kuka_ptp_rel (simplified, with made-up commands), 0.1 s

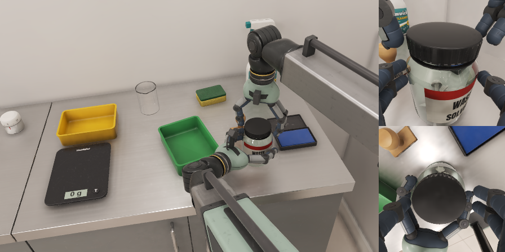R joints -22 94 231 0 -93 144, 654 74 124, 0 0 -100, -53 -85 -1, 82, tips 0 -50 146, 12 49 147, -12 49 147. L joints 12 67 80 86 -59 -18, 651 83 65, 62 -74 -26, -77 -64 0, 93, tips 0 57 146, 12 -54 147, -12 -54 147. Torso joints 688. Camera -39 288 742, 76 -3 -65, -12 -99 -9

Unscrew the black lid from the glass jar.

R: PTP_REL {A1 -0.03, A2 -0.05, A3 0.3, A4 -0.05, A5 -0.03, A6 0.02}
R: GRIP(76.9)
L: PTP_REL {A1 -0.01, A2 -0.05, A3 0.3, A4 0.03, A5 0.02, A6 -0.06}
L: GRIP(97.6)
L: SET_index({index_x 0.0, index_y -1.1, index_z 0.0})
L: SET_middle({middle_x 0.0, middle_y -1.1, middle_z 0.0})
